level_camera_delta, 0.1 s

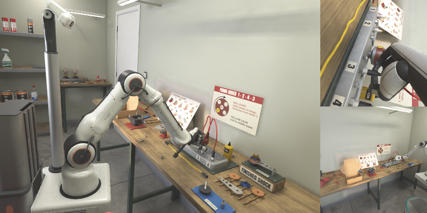R 331 586 1188, 86 49 17, -15 -7 99, 0, tips 20 51 152, 26 82 157, 9 64 89, -14 61 79, -31 59 72. Base. Camera 681, 2 27 96, 100 -8 0

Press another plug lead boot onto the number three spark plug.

R500500499499500500499t509529484i508469480m500500500r500500500l501500501 B500500500
